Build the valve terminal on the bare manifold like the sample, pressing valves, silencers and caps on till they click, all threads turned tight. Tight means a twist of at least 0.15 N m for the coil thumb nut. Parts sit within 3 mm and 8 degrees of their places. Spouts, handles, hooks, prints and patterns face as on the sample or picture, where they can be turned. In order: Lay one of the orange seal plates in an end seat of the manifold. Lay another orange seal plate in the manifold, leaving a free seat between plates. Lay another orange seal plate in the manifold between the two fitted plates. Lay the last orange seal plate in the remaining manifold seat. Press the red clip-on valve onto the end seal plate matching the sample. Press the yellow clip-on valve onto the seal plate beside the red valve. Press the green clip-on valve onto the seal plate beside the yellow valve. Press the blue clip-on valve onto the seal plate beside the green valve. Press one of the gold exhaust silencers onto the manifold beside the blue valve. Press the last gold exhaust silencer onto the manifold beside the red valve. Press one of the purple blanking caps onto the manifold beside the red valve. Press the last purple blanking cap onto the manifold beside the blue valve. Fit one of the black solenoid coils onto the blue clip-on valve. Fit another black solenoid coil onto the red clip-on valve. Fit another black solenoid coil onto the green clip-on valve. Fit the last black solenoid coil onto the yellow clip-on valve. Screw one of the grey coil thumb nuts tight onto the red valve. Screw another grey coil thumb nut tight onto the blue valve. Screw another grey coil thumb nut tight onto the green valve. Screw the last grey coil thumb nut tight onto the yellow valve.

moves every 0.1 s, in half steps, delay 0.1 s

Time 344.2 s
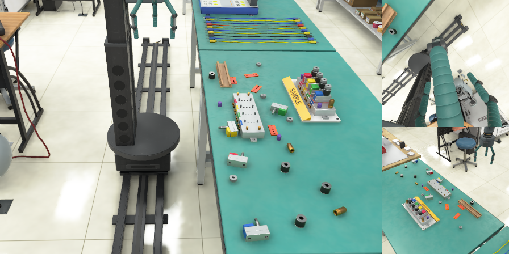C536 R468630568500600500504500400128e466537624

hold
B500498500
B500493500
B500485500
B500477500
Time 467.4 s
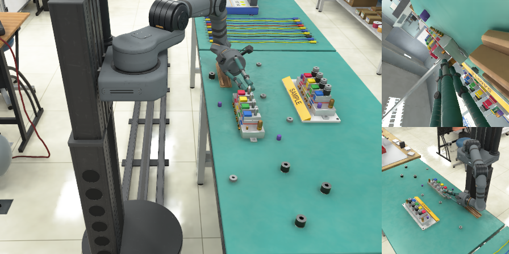C536 R557675557529511405499599511019e521613607

hold
hold
hold
hold
hold
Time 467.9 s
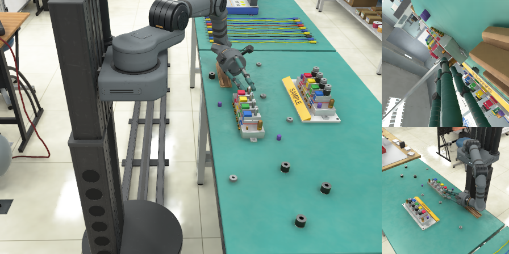C536 R557675557528511405499599511029e521613607

R499478498499500498494
R501452498
R502424493506500498500
R504410484512500498500
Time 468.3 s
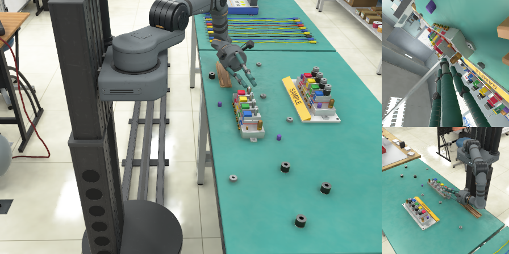C536 R557668557529511405500599511023e522608607

R512422463526502496500
R518448442539506492500
R520478429548510492500
R522502427550512491500
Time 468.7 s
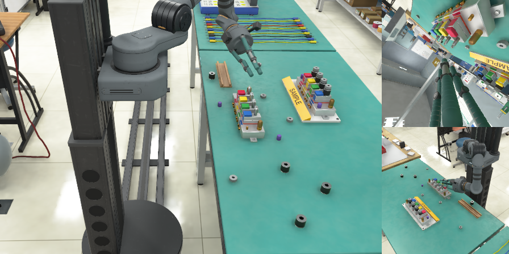C536 R560654548528532409504594534023e524579599

R520516429552514493500
R521522431553514495500
R521524431551516495500
R521528431549518498500
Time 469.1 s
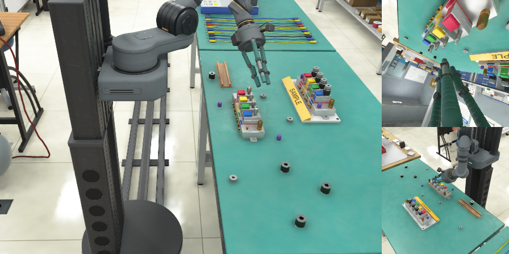C536 R564657532522563426514573567023e529558575

R522530433549518498500
R520532435550520500500
R520534434549520502500e514476381
R520534434549520504500
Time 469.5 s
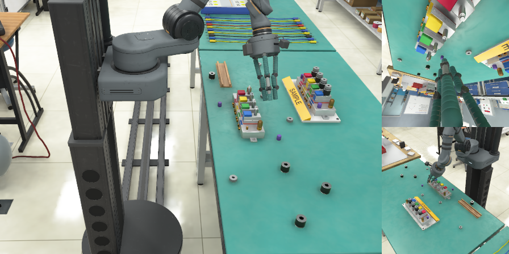C536 R569664518514586451526545586023e533548548

R519536438547522505500
R523536437545522505500
R522536441539520505500
R517536451535516504500
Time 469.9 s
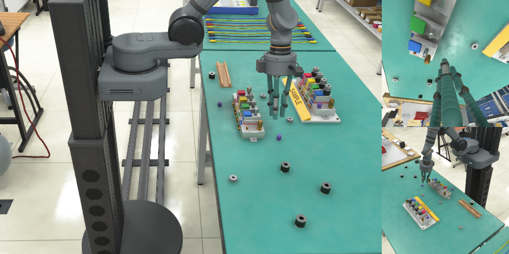C536 R573672504504598481540516590023e539547523

R510540466526512505500
R510542476520508504500
R505536490511504503500
R501528498
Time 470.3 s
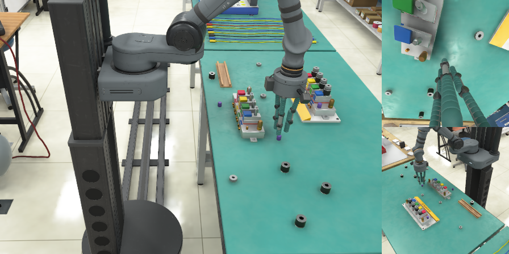C536 R575680496500600498547502588023e546554505

R499514502
hold
hold
hold
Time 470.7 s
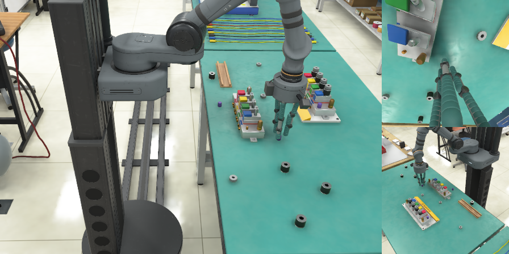C536 R575683496500600499547501588023e549556503

R500510500
R500518500502500499500
R500518500
R500516500
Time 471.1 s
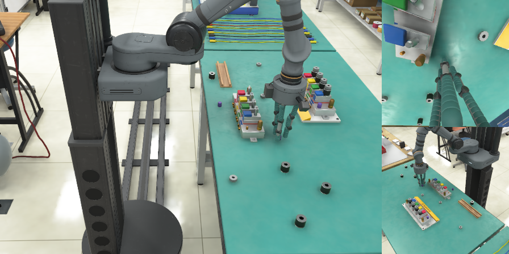C536 R575685496500600500547500588023e550558502

hold
hold
hold
hold
R500500500500500500486
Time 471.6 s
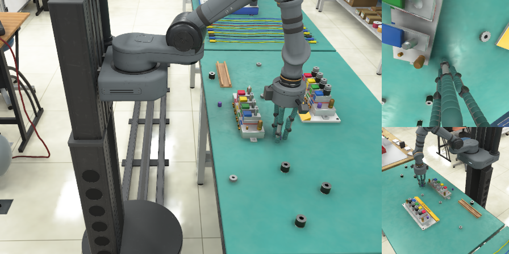C536 R575687496500600500547500588023e551559502

hold
hold
hold
hold
